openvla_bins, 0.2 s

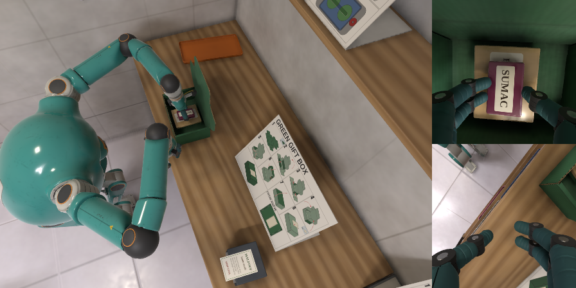R -167 58 1065, 3 37 93, 44 -84 32, 29, tips 0 -23 145, 12 22 146, -12 23 147. L -141 -142 1280, 13 36 92, 32 86 -39, 42, tips 0 32 145, 12 -25 145, -12 -30 147. Base. Camera 1979, 3 -47 -88

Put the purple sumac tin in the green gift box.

128 128 128 128 128 128 58 128 128 128 128 128 128 128 128 128 128 131 132 128 128 128 55 128 128 128 128 127 128 128 129 127 128 128 128
